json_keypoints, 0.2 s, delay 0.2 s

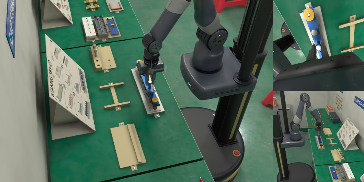R 368 54 902, 1 1 -100, 100 0 1, 18. Base. Camera 698 1082 1925, -18 -68 -71, -97 25 0
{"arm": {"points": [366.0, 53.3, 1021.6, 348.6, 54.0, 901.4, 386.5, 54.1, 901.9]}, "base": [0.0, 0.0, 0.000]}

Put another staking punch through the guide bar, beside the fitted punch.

{"arm": {"points": [365.8, 53.8, 1009.6, 357.6, 54.4, 889.5, 377.6, 54.5, 889.8]}, "base": [0.0, 0.0, 0.001]}
